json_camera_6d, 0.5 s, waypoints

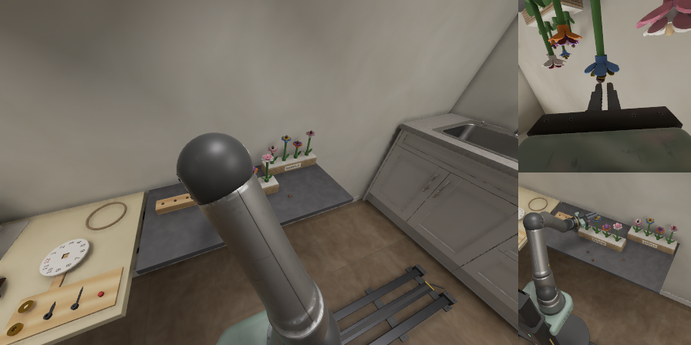R -111 -59 741, 26 -61 75, -97 -17 20, 9. Base. Camera 665, 0 -78 -63
{"arm": {"position": [-0.111, -0.059, 0.741], "rotation": [-0.003, 0.776, 0.631, -0.965, -0.168, 0.201], "gripper": 0.009}, "base": [0.000, 0.000, 0.000]}

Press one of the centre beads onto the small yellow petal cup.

{"arm": {"position": [-0.111, -0.054, 0.746], "rotation": [-0.003, 0.775, 0.632, -0.965, -0.167, 0.201], "gripper": 0.000}, "base": [0.000, 0.000, 0.000]}
